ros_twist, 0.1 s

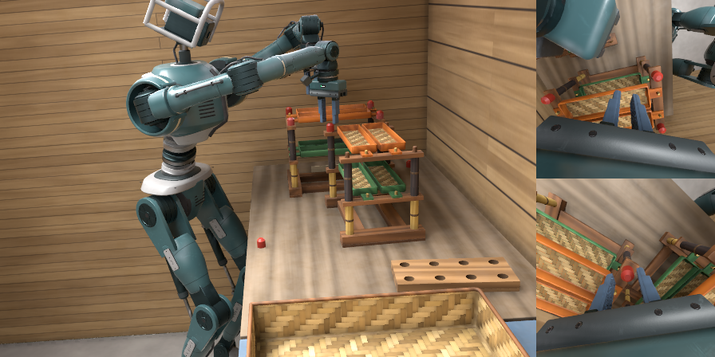R 490 76 1093, 0 -1 -100, -95 30 0, 37. L 401 171 1165, 0 0 -100, -100 0 0, 18. Base. Camera 1086 -1533 1478, -43 84 -31, 90 43 -8

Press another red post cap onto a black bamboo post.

right_twist: {linear: {x: 0.000, y: 0.000, z: 0.000}, angular: {x: 0.00, y: 0.00, z: 0.00}}
right_gripper: {position: 0.037}
left_twist: {linear: {x: 0.000, y: 0.000, z: 0.000}, angular: {x: 0.00, y: 0.00, z: 0.00}}
left_gripper: {position: 0.018}
cmd_vel: {linear: {x: -0.026, y: -0.021}, angular: {z: -0.39}}
